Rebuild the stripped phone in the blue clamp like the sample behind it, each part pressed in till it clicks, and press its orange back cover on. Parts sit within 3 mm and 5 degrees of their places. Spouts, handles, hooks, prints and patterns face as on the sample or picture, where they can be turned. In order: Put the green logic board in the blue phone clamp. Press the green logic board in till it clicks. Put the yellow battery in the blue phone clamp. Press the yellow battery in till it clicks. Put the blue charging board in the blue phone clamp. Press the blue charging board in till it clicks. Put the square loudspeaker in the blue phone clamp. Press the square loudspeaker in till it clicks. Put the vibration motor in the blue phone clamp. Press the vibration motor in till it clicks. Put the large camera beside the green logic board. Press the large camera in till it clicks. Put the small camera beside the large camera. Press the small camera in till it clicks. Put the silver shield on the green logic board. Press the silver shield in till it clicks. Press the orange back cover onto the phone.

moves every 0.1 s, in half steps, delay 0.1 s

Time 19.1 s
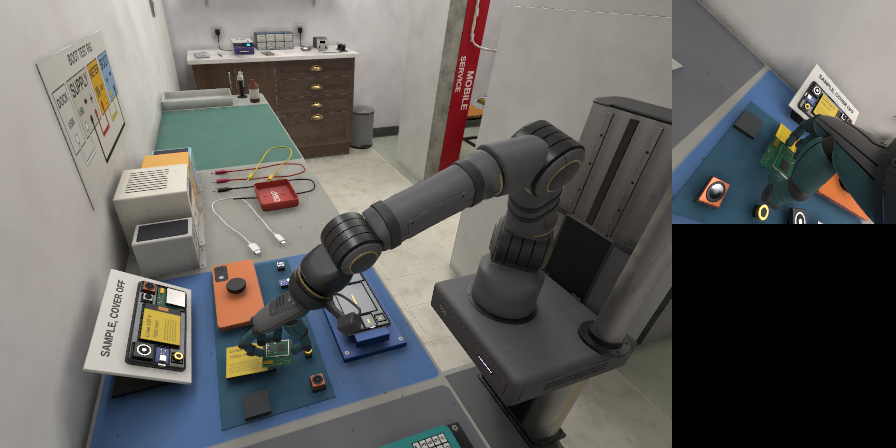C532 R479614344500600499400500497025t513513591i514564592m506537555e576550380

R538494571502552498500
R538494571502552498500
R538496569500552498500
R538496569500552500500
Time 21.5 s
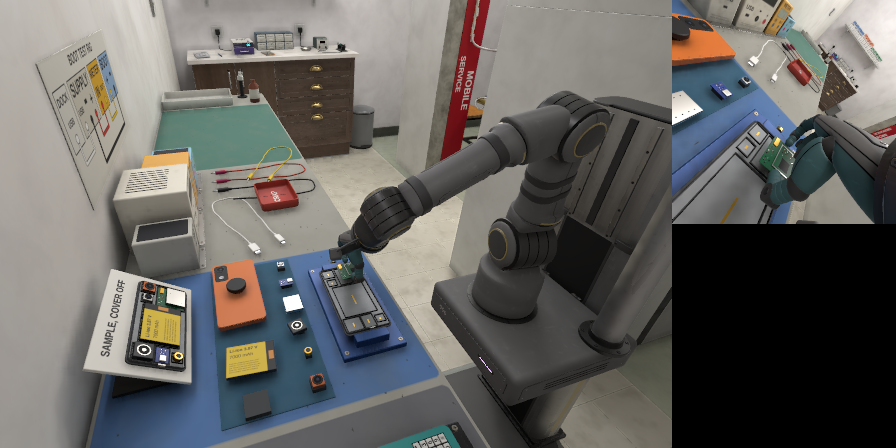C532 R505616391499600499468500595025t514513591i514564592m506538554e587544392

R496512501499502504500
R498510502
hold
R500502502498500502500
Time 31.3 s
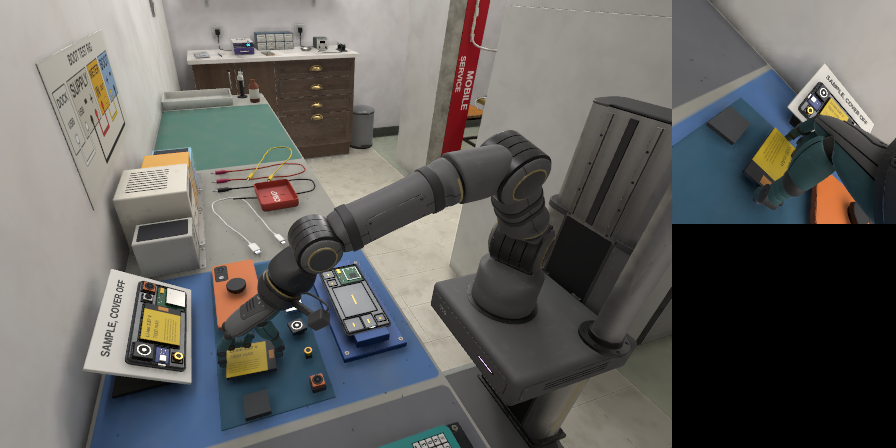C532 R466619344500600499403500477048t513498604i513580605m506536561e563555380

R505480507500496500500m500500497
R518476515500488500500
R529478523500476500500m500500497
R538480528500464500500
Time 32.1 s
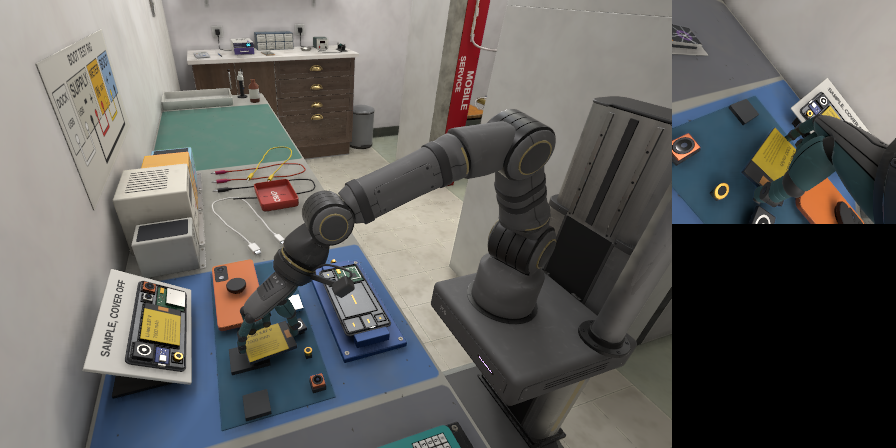C532 R474614350500600499413500451047t513499604i513580605m506537555e568548392

R543490533500448500500m500501498
R543490533500448500500
R541490533500448500500
R541492533500448500500
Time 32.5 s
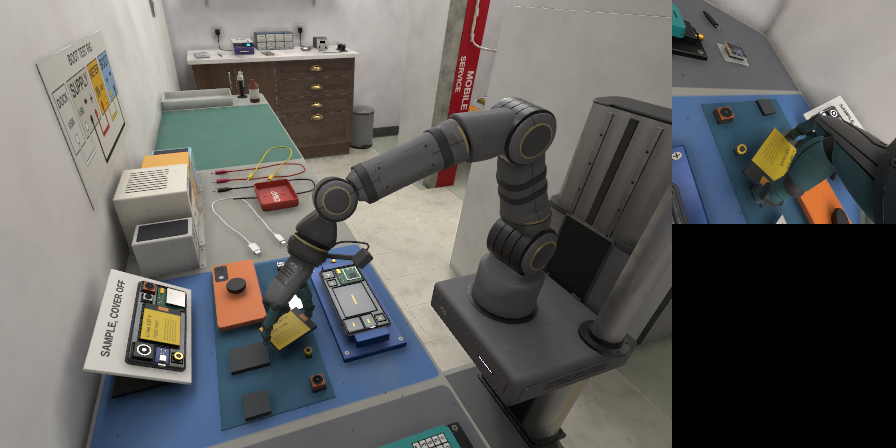C532 R481613355500600499430499428048t512499604i513580605m506537553e571546398

R541494533500448500500
R541492533500448500500
R542494531500448498500
R543494533500448498500
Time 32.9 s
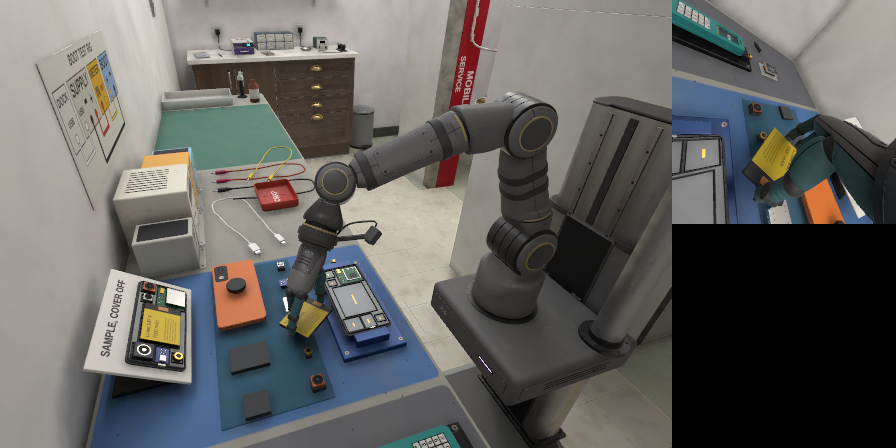C532 R488612361499600499454499411048t512498604i513580605m506538553e572545401

R543494533500448498500
R543494533500448500500
R541496533500450500500
R541498533500450500500
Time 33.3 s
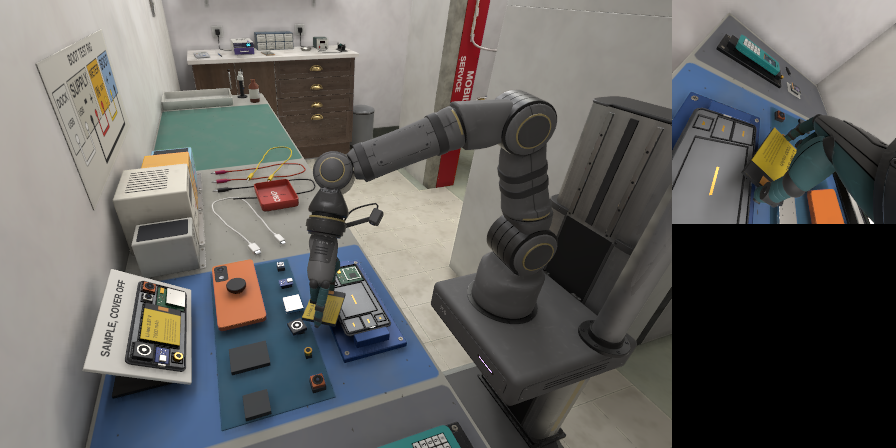C532 R496611366500600500482500402048t512498604i513580605m506538553e573545403

R543498533500450500500
R543498533500448500500
R540500530500450498500
R532502525500456498500t502511501
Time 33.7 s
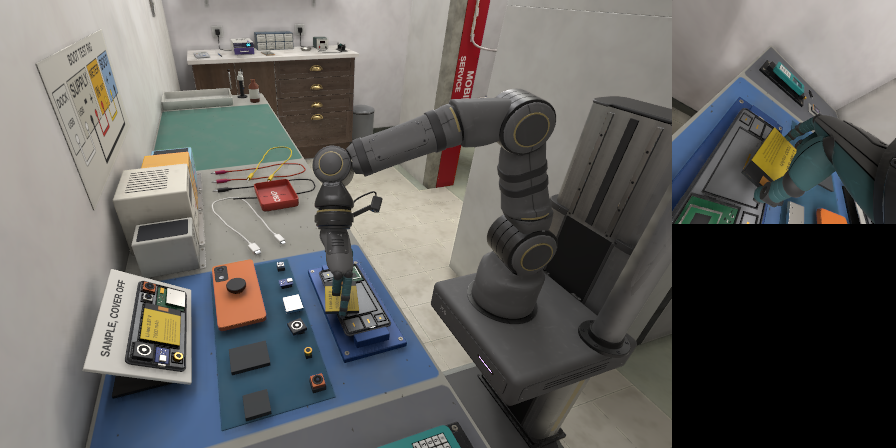C532 R503611371499600499511499401048t512498604i513580605m506538553e573545404

R524504518500464498500
R516506513500476500500
R509504507500486500500
hold
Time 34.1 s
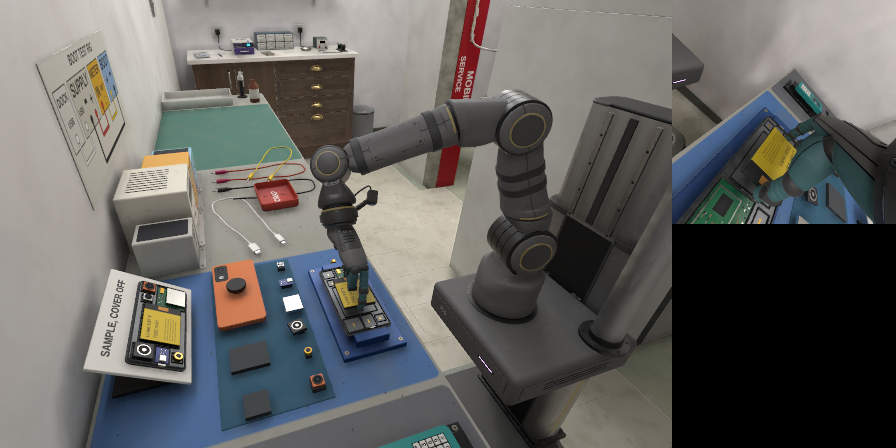C532 R507611374500600499530499404048t514498604i513580605m506538553e572546404

hold
Rt499512501
hold
hold
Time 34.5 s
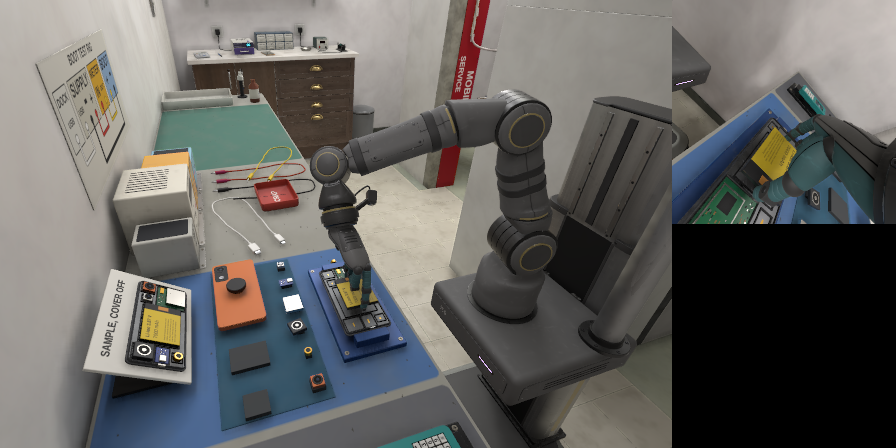C532 R507612374500600499531499405048t514498604i513580605m506538553e571546404

R498506500500498500500
R496514499
R496516499
R498516500500498500500
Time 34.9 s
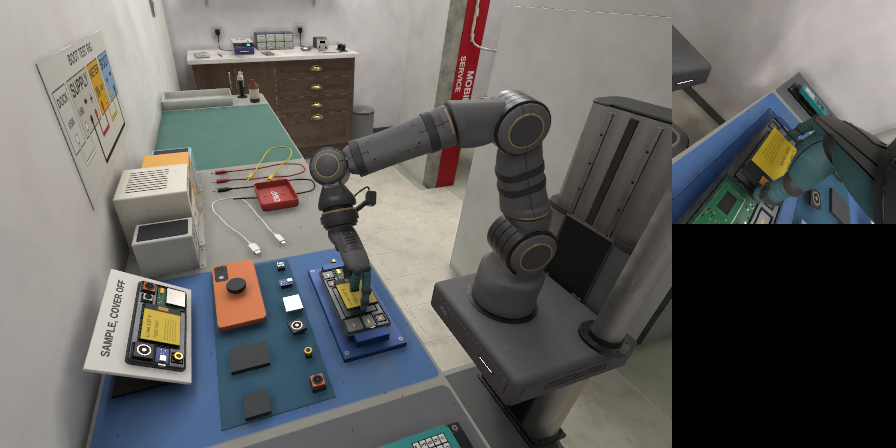C532 R507613374500600499532499405048t513498604i513580605m506538553e570546404

hold
hold
hold
hold
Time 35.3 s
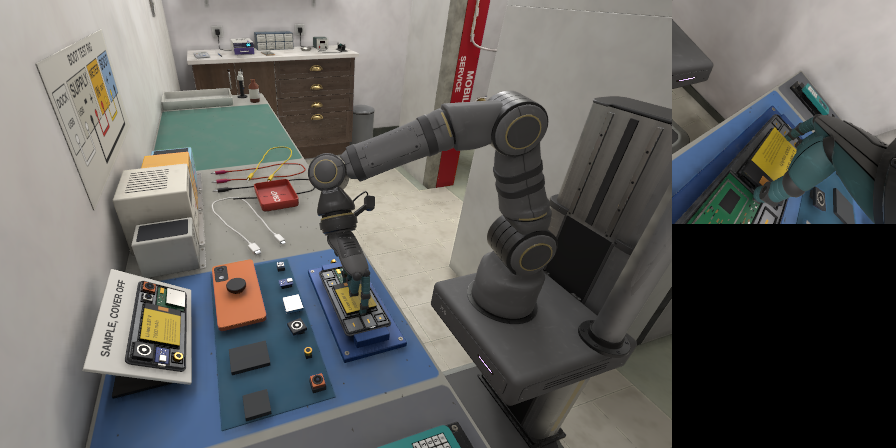C532 R507615374500600499533499405048t513498604i513580605m506538553e570546404

Rt500506501i500494501
Rt501500500i500499500
Rt500499500i500501500
Rt500499500i500502500
Rt500498501i500502501
Ri500502500
Rt500497500i500502500
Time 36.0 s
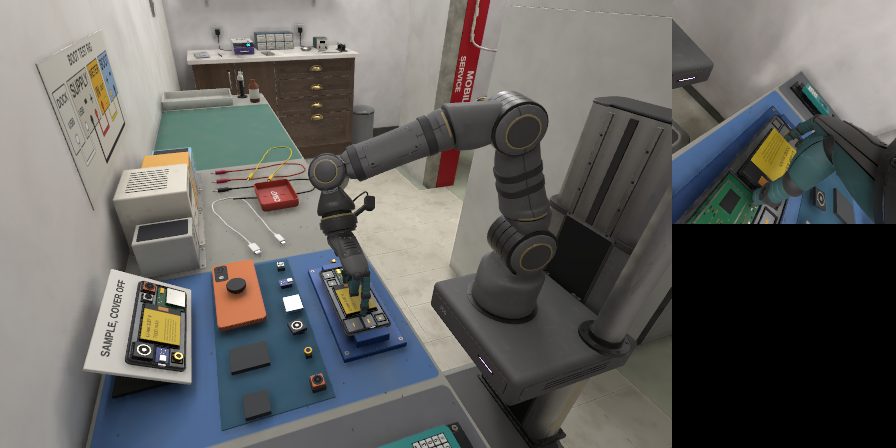C532 R507614374500600499533499405053t513495605i513583605m506538553e570546404

hold
hold
Ri500501500m500499504
R498498502t500499500m500500505
R498494502m500500505
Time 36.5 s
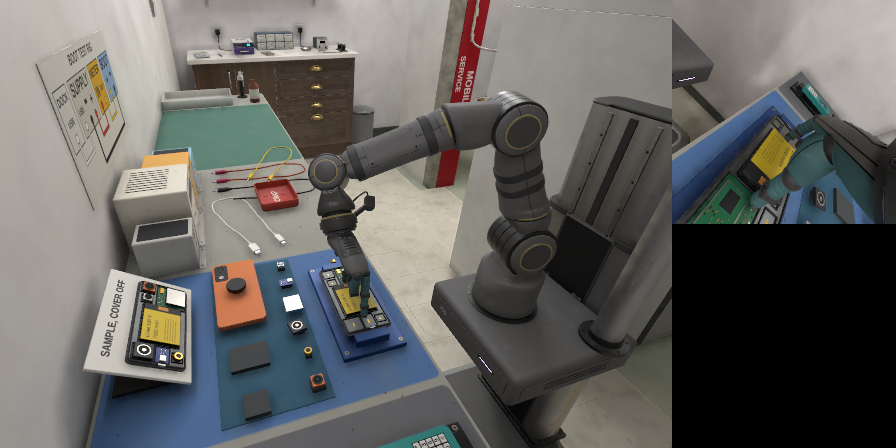C532 R507614374500600499533499405056t513493604i513585605m506537556e570546404

R498490502m500500505
R500486500m500500504
R500488500m500500504
R500492500
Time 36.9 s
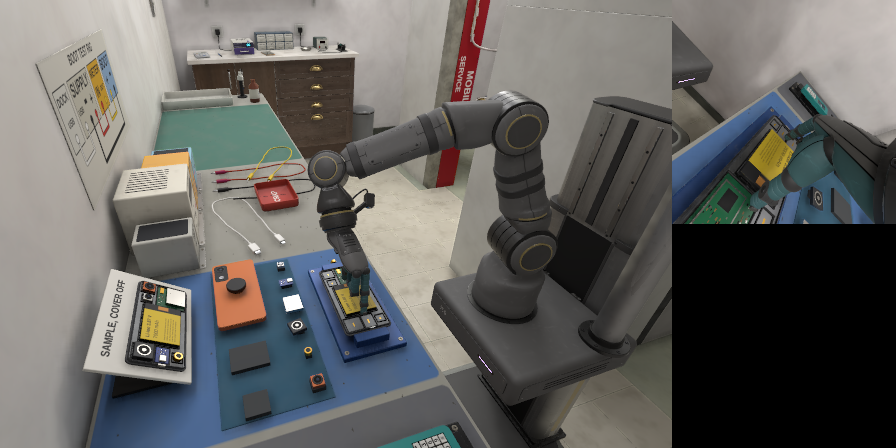C532 R507613374500600499533499405056t513492604i513585605m506537561e570546404

hold
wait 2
R498502500t500505500i500495499
R498504500t500509496i500489492
R498506502t500511494i500491494
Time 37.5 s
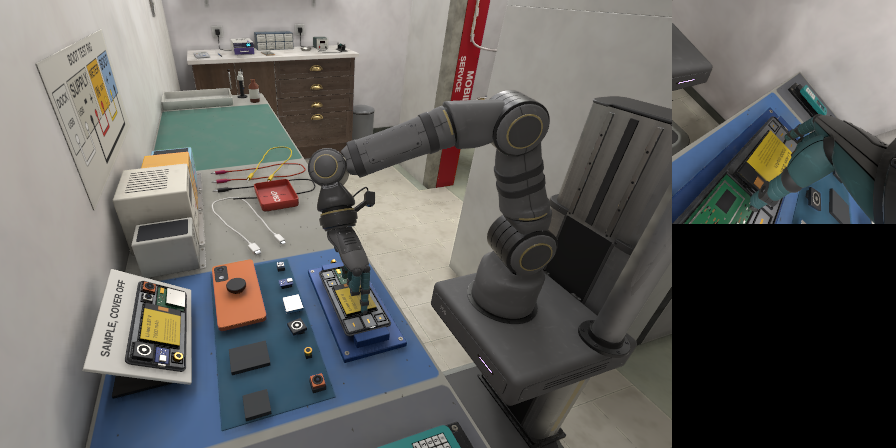C532 R507612374500600499533499405051t513495605i513581605m506537562e570546404

Rt500508499i500497501m500500499
R500506502t500499499i500502499m499500500
R500506500t500500495i500499496
R498506500t500501499i500497499
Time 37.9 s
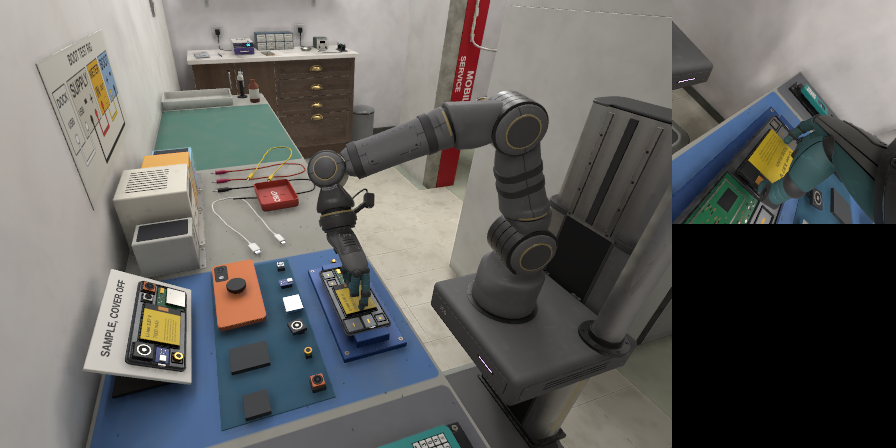C532 R507613374500600499533499405041t513503602i513575602m505537562e570546404

R498506500t500499498i500501498
R498512500t500501500i500500499
R500520500t500505499i501495498m501500499
R500526500t500509499i501491499m501500497
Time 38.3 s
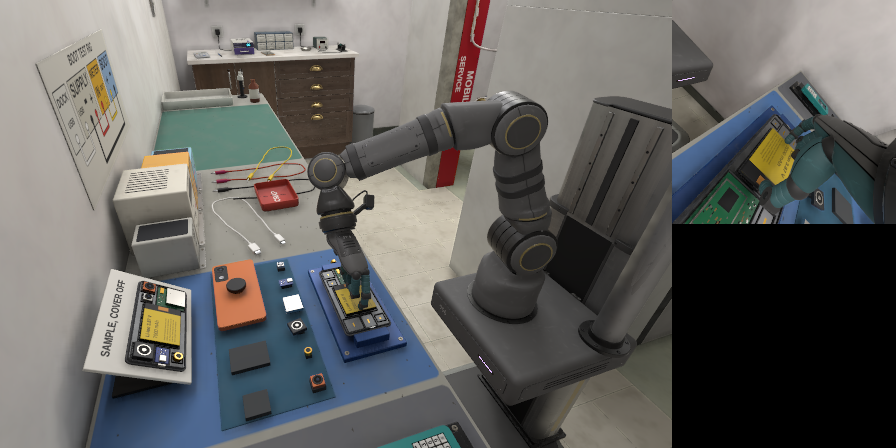C532 R507614374500600499533500405040t513503599i513574598m505537562e570546404

R500530500t500510499i501491499
R501534496i500495499m500500497
R499538496t501507500i500497500m500500497
Rt501506500i500499500
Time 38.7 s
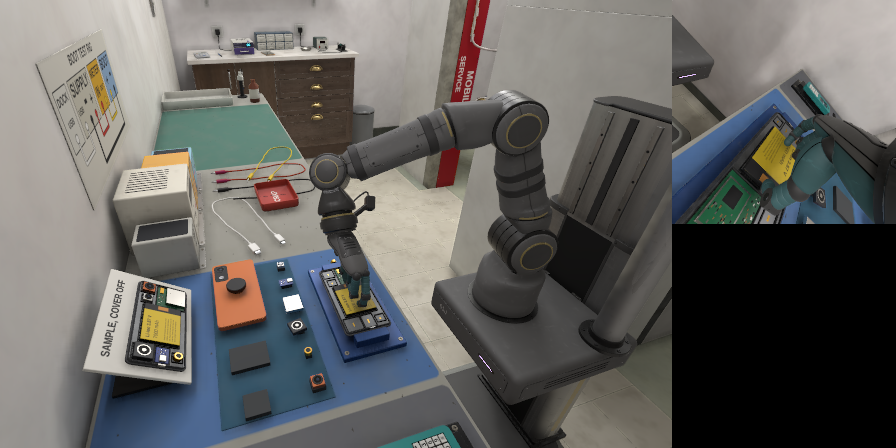C532 R507615375498600500532501405035t512505597i513568597m506537559e570546404

R498534498t501505500i500501501m500500497
R498520498t501504500i500503501
R498506498t501503501i500504502
R498498498m500500501
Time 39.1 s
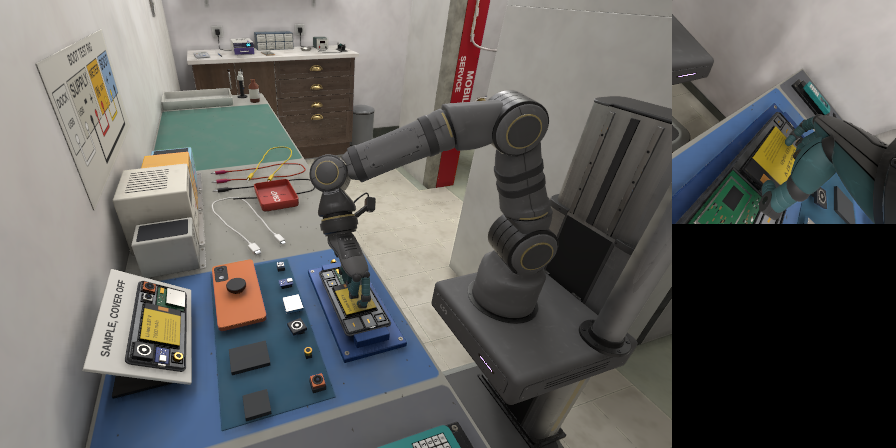C532 R507615375499600500532500405036t512504595i513568595m506537556e570546404

R498490498t500502502i499505502m500500502
R500490498m500500503
Rm500500503
Rt500499500i500502500m500500505
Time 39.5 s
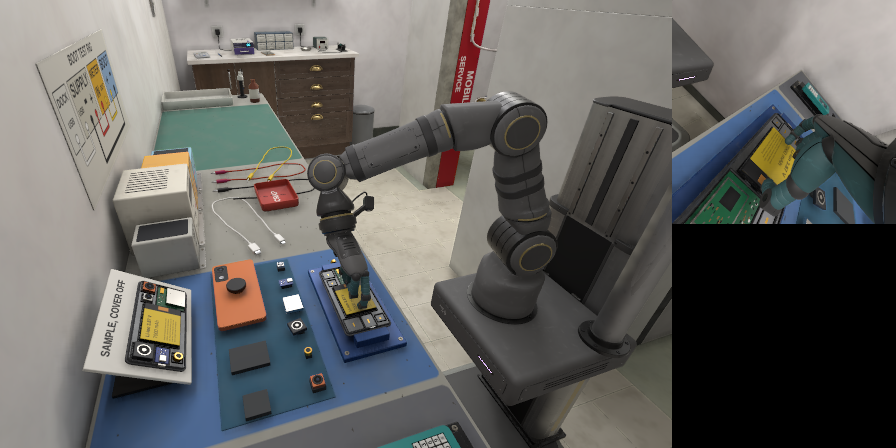C532 R507614374500600500533500405037t513506597i513573597m506537558e570546404

hold
hold
R498496500t500502496i500498496
R496492501t500508494i500492494
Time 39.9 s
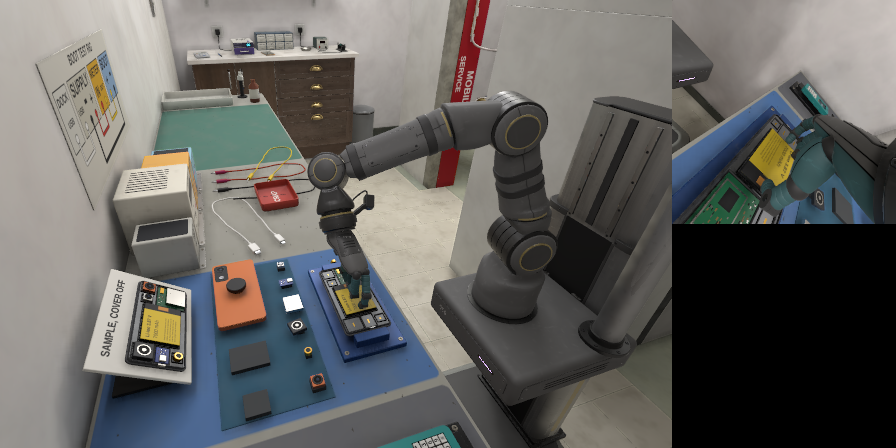C532 R507614374500600499533499405037t513505596i513573596m506537562e570546404

R481488507t501511495i501489495
R463486516t501510497i501489498
R441490525i501495500
R426496533i500495500e436530494
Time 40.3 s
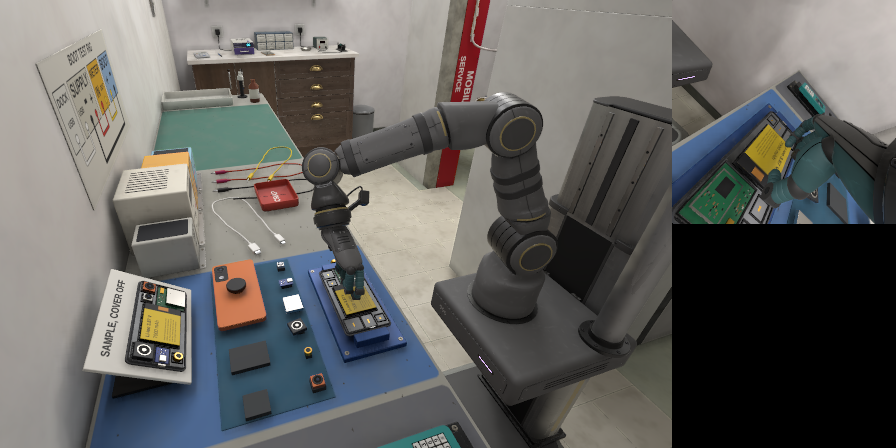C532 R502612376500600499533499405020t514516591i514561592m505537562e566548404

R419502536500502500500i501496500
R416508535
R416512535t500502500i500498500
R418516536t500503500
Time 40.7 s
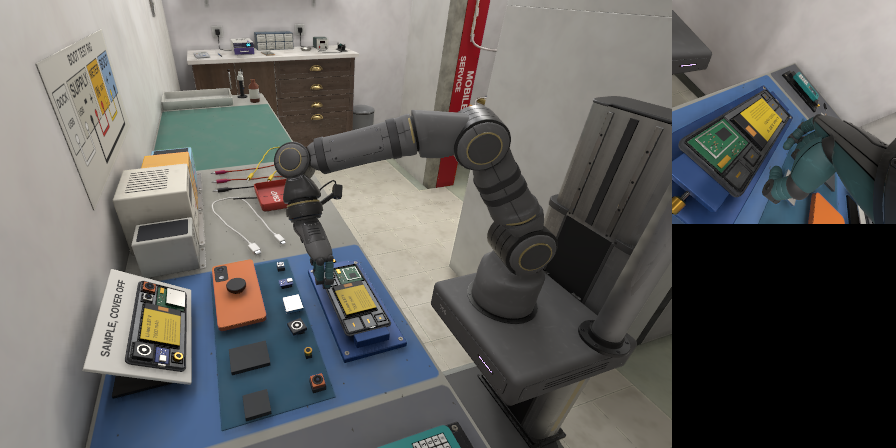C532 R488613382500600499532499405016t514518591i514557592m505537562e554555403

R419522536t500502499i500497499m500500499
R426526533t500501500i500500499m500499500
R441526525i500499499
R461522516500502500500t501501500i500501500
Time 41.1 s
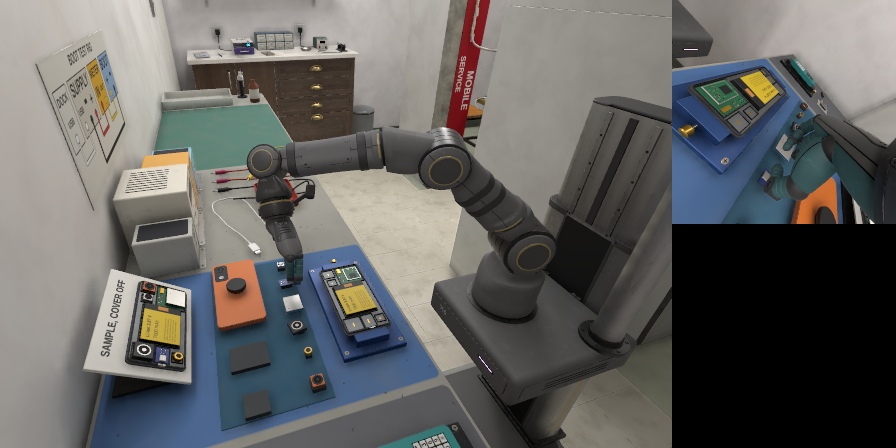C532 R476616387500600499532499405013t514520590i514556591m506536562e542565406

R478516509
R489512504t500501500
hold
hold
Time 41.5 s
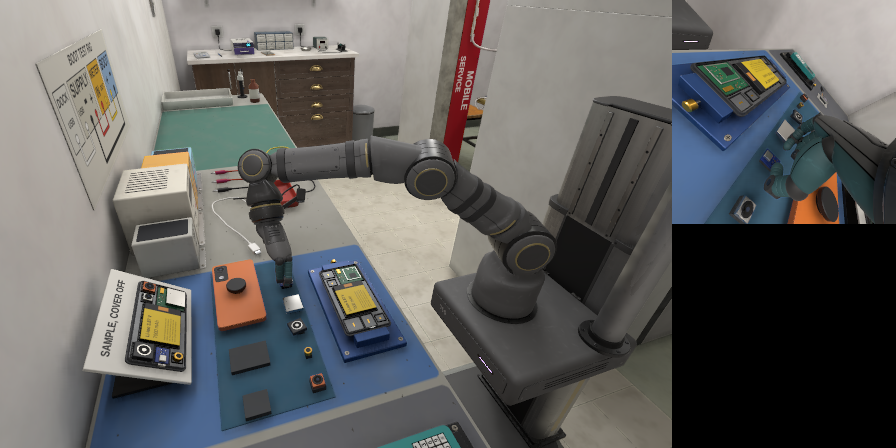C532 R473619388500600499531499405012t514522590i514557591m506536562e540569406

hold
hold
R504510503
R508518503
R508520503
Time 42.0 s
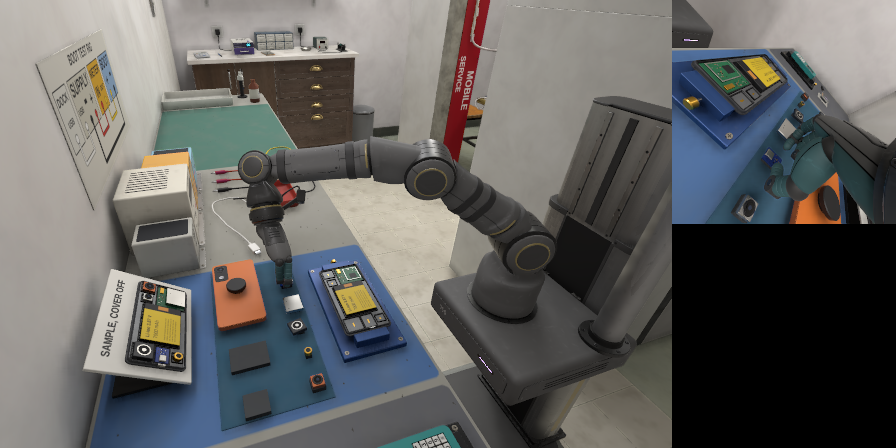C532 R474620389500600499531499405012t514522591i514557591m506536562e540568406

R504518501
hold
hold
hold
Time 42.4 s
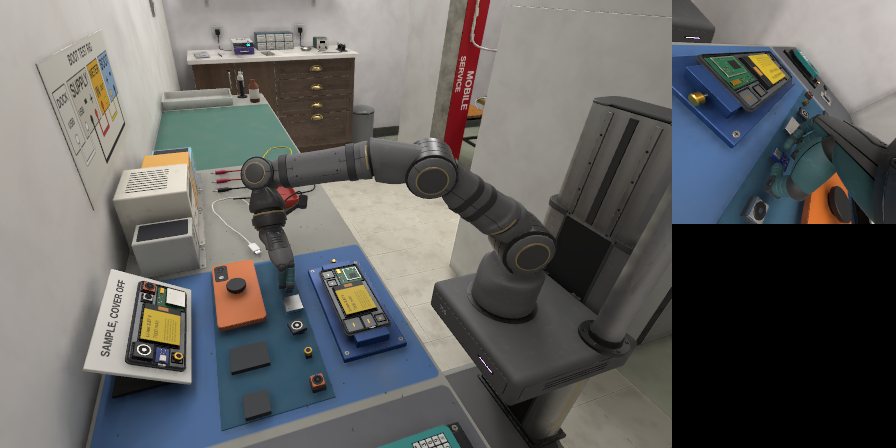C532 R474622389500600499531499405012t514522591i514557591m506536562e540568406

hold
Rt500503500i500498501
Rt500505500i500496501
Ri500495500
Ri501495500
Ri501495500
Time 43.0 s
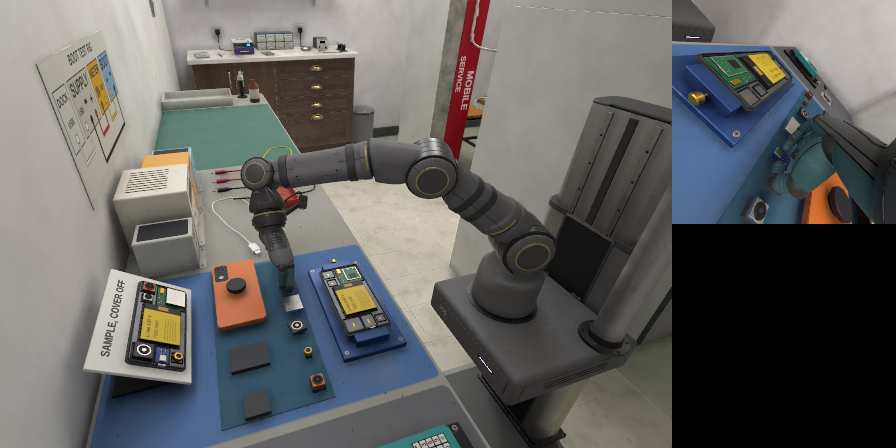C532 R474622389500600499531499405007t514525591i515553592m506536562e540568406

Rt500499499i500498499
Rt501501498i501497497m500500498
Rm500500497
Rt501504499i501496499
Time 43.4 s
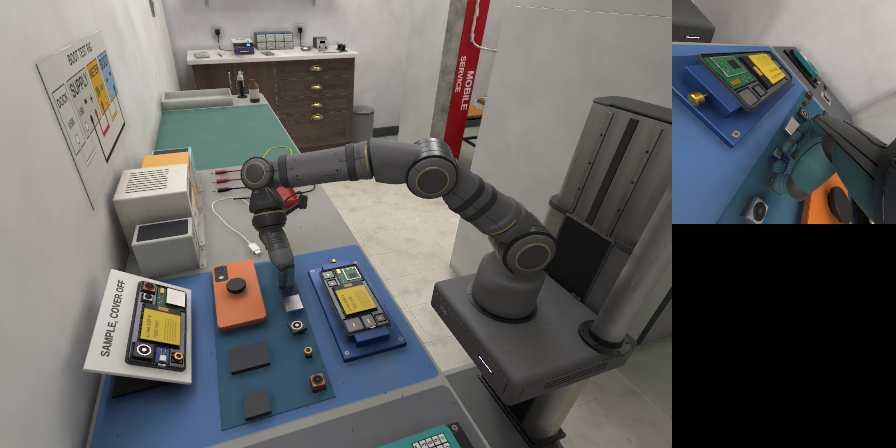C532 R474622389500600499531499405007t514525590i515551591m506536561e540568406

R500492500m500500497
R502484500500502500500i500496499m500500497
R511478494500508500500
R523478485500516500500m500500497
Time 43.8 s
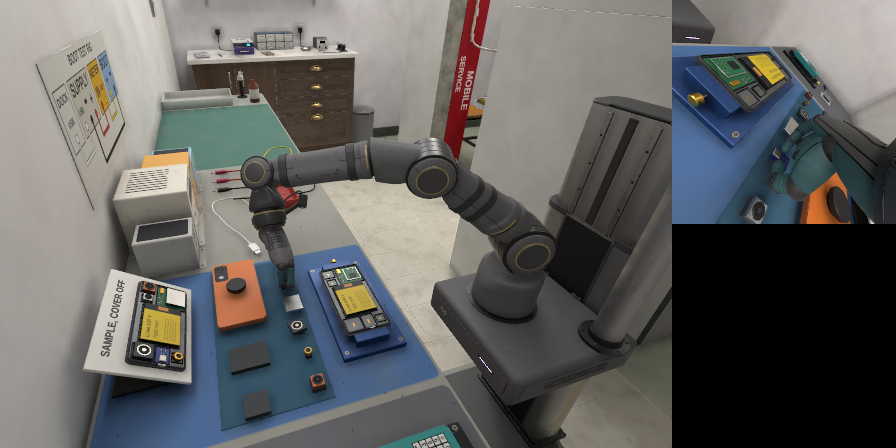C532 R474621389500600499530499405006t515525591i515551592m506536558e541567406

R532480479500528500500
R537484473500538500500
R539486474500544500500
R541488472500546500500t500504498m500501499
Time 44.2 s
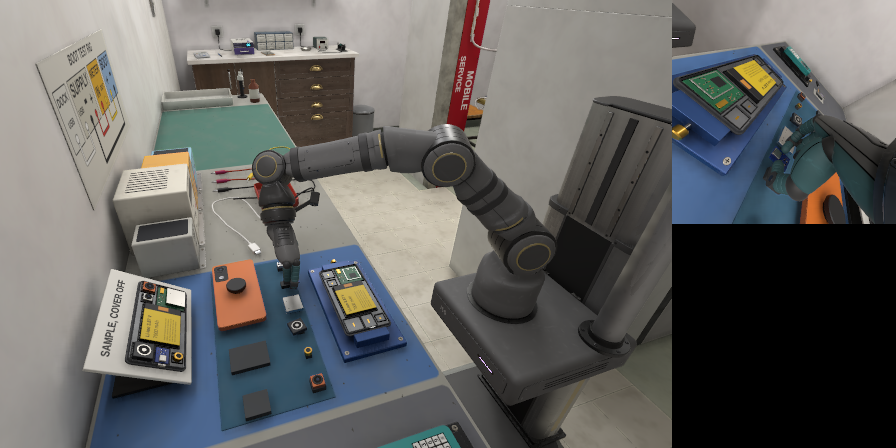C532 R479618385500600500515500401006t515525591i515551592m506536555e550557404

R541490472500548500500
R541490474500548500500
R541492474500548500500
R541492474500548500500
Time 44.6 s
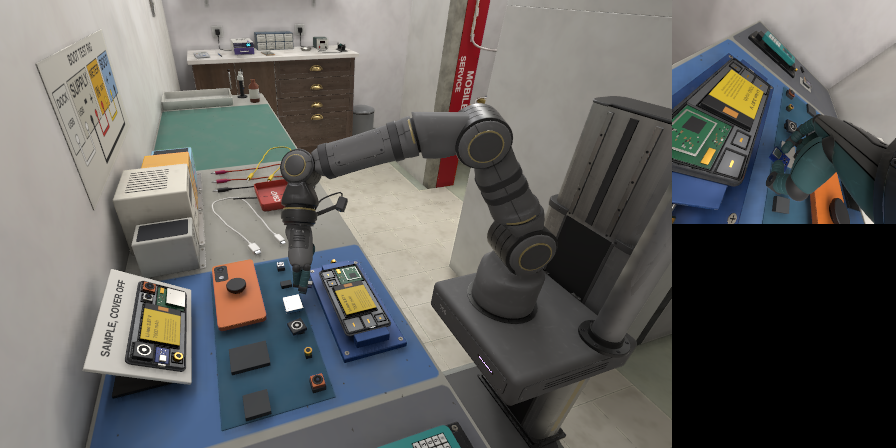C532 R486616381500600500488500401007t515525591i515551592m506537554e563549403

R541494472500548500500
R541494472500548500500
R541494472498546500500
R539494472498548500500
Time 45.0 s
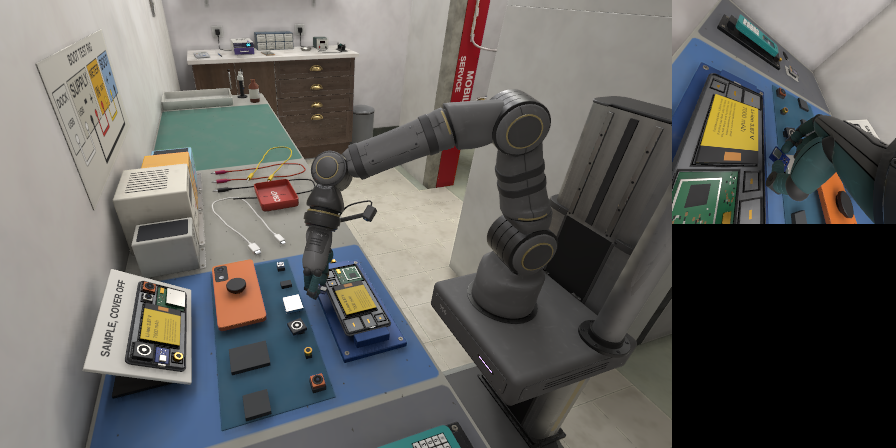C532 R493616376500600500461500408007t515525591i515551592m506537554e576544404

R539494472500548498500
R539494472500548498500
R539494472500546498500
R541496472500546500500
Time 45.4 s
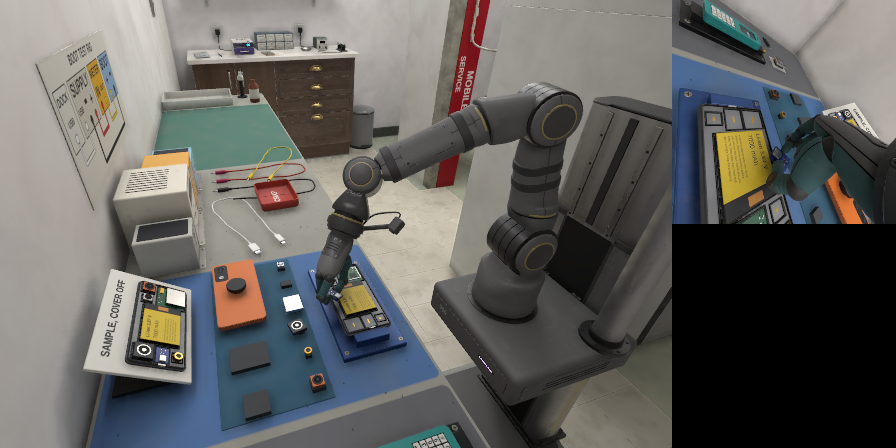C532 R499615371500600500438500422007t515525591i515551592m506537554e587542406

R541496472500548500500
R539498472500548500500
R539498472500548500500
R537500471500548500500
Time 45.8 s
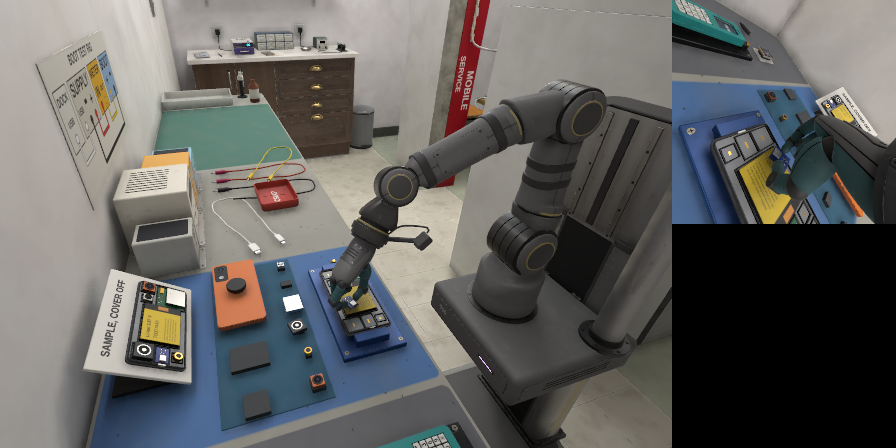C532 R506614367500600500419500441007t515525591i515551592m506537554e596542407

R532500475500544500500
R527502480498540502500
R518506487498530500500
R511506492498520500500
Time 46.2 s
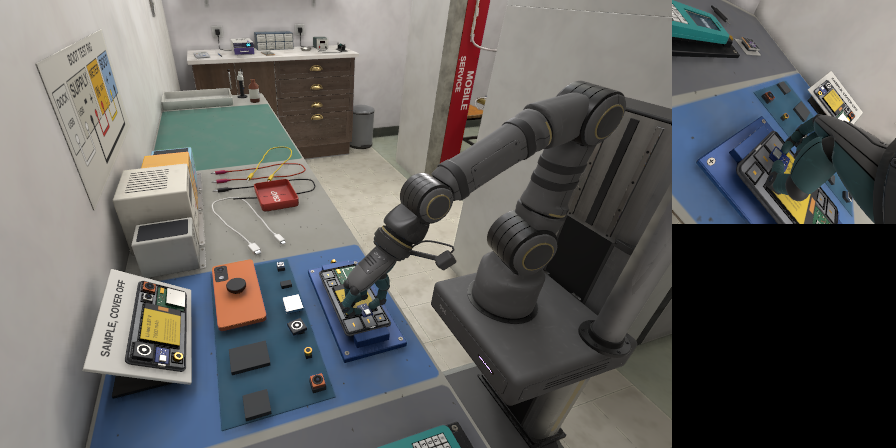C532 R511614363500600500408500462007t515525591i515551592m506537554e603543406

hold
R500502498500506500500
hold
hold
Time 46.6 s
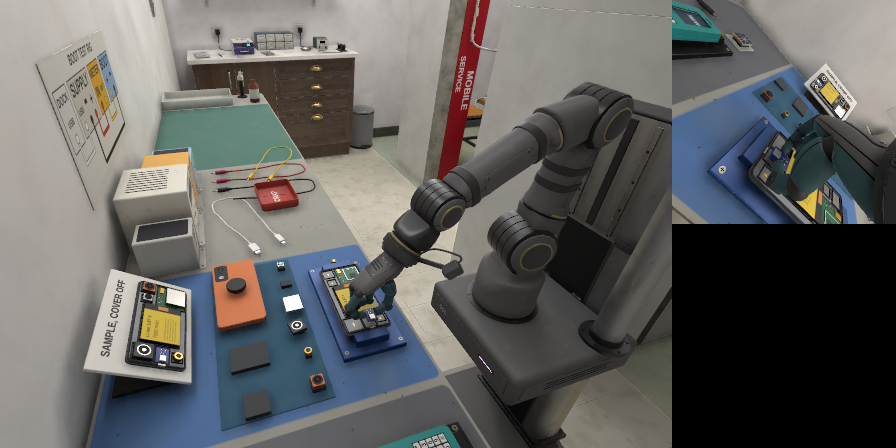C532 R513615362500600500405500468007t515525591i515551592m506537554e603543405

hold
hold
R498504502500498500500
R498508502500496500500
R498512502
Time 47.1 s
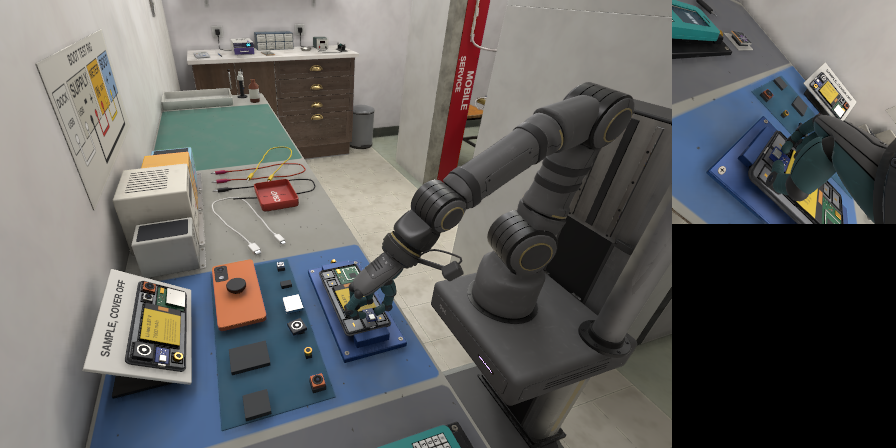C532 R512616362500600500405500468007t515525591i515551592m506537554e603543405

R498512500500496500500
R498510502
hold
hold
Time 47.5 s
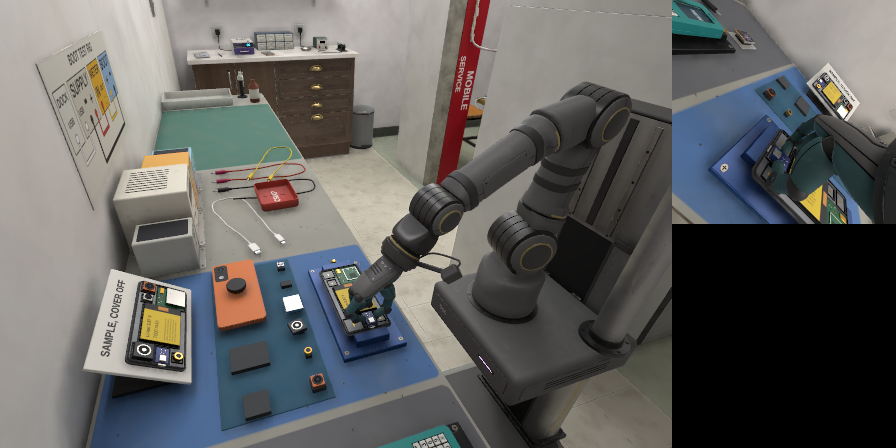C532 R512617362500600500406500466007t515525591i515551592m506537554e602543405

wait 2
Rt500502499i500498499
Rt499500500i500499500
Rt500499500i500501500
Rt500498500i500502500
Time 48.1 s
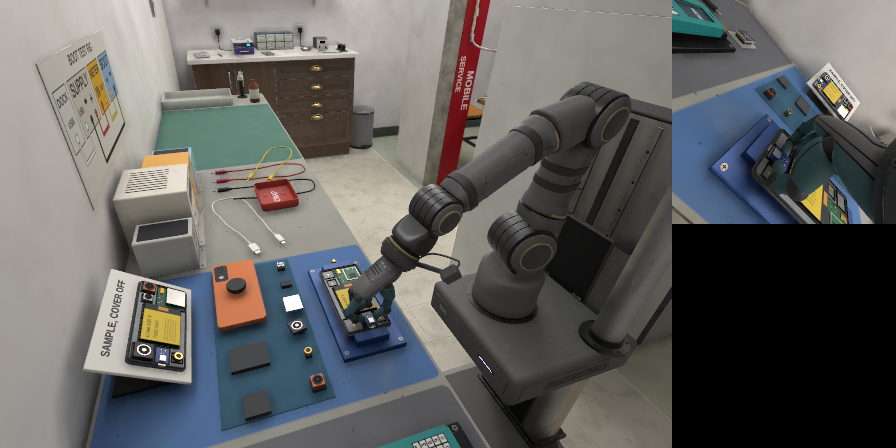C532 R512618362500600500406499466007t514524591i515551592m506537554e602543405

Rt500497500i500503500
Rt500498500i499504500m500500503
Rm500500505
Rm500500505
